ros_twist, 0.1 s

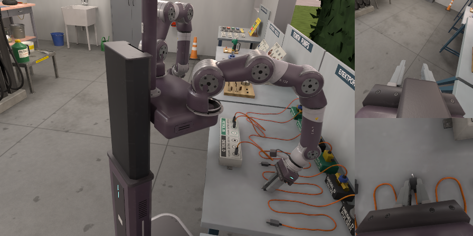R 299 -374 868, -35 27 -90, 62 78 0, 17. L 350 464 1048, 26 78 -57, 95 -31 1, 44. Base. Camera -487 -810 1605, 50 72 -48, 83 -55 6

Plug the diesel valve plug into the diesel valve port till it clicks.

right_twist: {linear: {x: 0.012, y: 0.005, z: 0.100}, angular: {x: 0.00, y: 0.00, z: 0.00}}
right_gripper: {position: 0.000}
left_twist: {linear: {x: 0.000, y: 0.000, z: 0.000}, angular: {x: 0.00, y: 0.00, z: 0.00}}
left_gripper: {position: 0.044}
cmd_vel: {linear: {x: 0.000, y: 0.000}, angular: {z: 0.00}}
